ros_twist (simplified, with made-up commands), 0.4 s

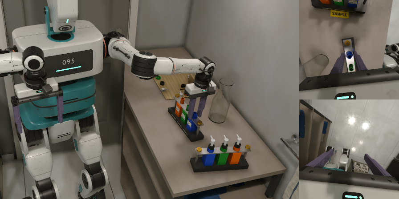R 333 -168 257, 0 0 -100, 0 -100 0, 128. L 355 508 105, 0 0 -100, -9 -100 0, 37. Base. Camera 1310 -382 1088, -67 45 -58, 49 87 10

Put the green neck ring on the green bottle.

right_twist: {linear: {x: 0.000, y: 0.000, z: 0.000}, angular: {x: 0.00, y: 0.00, z: 0.00}}
right_gripper: {position: 0.128}
left_twist: {linear: {x: -0.002, y: 0.000, z: 0.043}, angular: {x: 0.00, y: 0.00, z: 0.00}}
left_gripper: {position: 0.038}
cmd_vel: {linear: {x: 0.000, y: 0.000}, angular: {z: 0.000}}
